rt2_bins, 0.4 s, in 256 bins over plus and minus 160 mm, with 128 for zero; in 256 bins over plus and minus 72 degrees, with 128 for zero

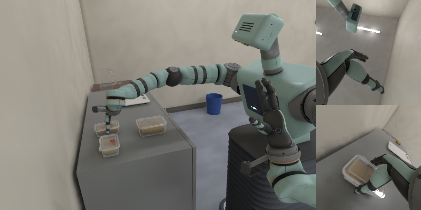R 767 -251 25, 24 0 -97, 0 -100 0, 69, tips 13 -2 105, 17 80 106, 4 79 105. L 438 287 288, 64 3 77, 61 58 -53, 81, tips 13 10 103, 18 -89 104, 3 -90 105. Camera 736 611 443, -23 -90 -36, -96 27 -6

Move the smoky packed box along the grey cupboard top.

0 127 128 128 128 128 128 84 128 128 128 128 128 128 128 128 128 128 128 128 128 128 128 0 128 128 128 128 128 128 128 128 128
